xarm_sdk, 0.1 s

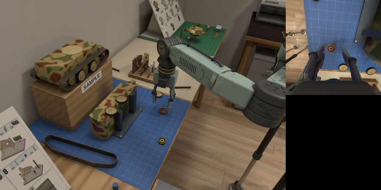R 668 92 64, 1 1 -100, 100 -10 1, 53. Base. Camera 589 814 667, 17 -76 -63, -97 -25 4
arm.set_servo_cartesian([667.5, 92.5, 63.9, 179.7, -0.4, 84.4])
arm.set_gripper_position(379)
base.move(0.0, 0.0, 0.0)

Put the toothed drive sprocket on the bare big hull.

arm.set_servo_cartesian([659.4, 86.6, 35.9, 179.8, -0.1, 84.3])
